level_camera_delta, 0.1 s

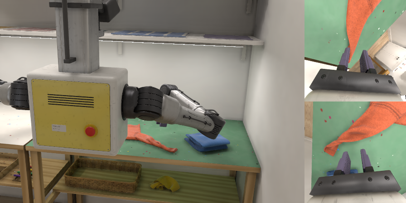R 65 569 1494, -18 98 -10, -41 1 91, 30. L -478 566 1572, 32 87 -37, 43 -48 -76, 30. Base. Camera 1456, 1 29 96, 100 -3 0

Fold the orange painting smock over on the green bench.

R484503522490513493500 L523504515500517503500 B500500500
